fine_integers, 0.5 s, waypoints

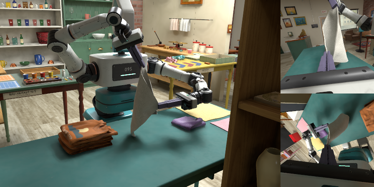R 424 -100 1130, -4 56 -83, -70 -60 -38, 3. L 500 -43 942, -23 -97 -9, -97 23 0, 3. Base. Camera 1396 -782 1350, -79 55 -29, 57 82 2
42427,-9970,112987,-23938,9644,3543,251,50007,-4278,94159,10948,-13823,9975,271,0,0,0

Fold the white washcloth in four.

42510,-10944,113521,-24825,5853,522,0,49955,-2987,96794,11792,-14368,9823,195,-60,0,0
